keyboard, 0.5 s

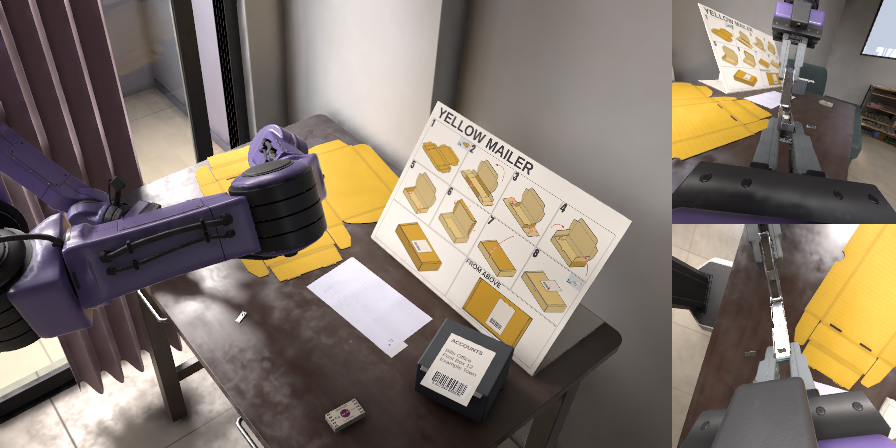R -150 837 893, -29 95 11, 36 0 93, 18. L -285 890 945, 93 1 -36, -36 0 -93, 18. Base. Camera 957, 0 67 74, 100 0 0

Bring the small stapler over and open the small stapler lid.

R> s1 z14 L> x9
